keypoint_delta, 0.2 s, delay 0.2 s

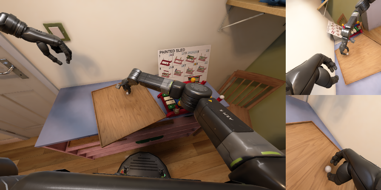R -115 535 478, 0 100 0, -61 0 80, 30, tips 15 24 124, 23 69 126, 6 70 125, -10 40 66, -21 39 60. L -372 246 405, 0 100 0, -85 0 -53, 16, tips 15 -31 124, 23 -62 125, 7 -62 125, -10 -40 66, -21 -39 60. Base. Head 3 49. Camera 581, 0 78 63, 100 0 0

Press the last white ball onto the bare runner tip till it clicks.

R499523500498499503503499496t500500500i500500500r500500499l500500500 L500500500t500501500i501500500m499500501r500500499l500500499 B500500500
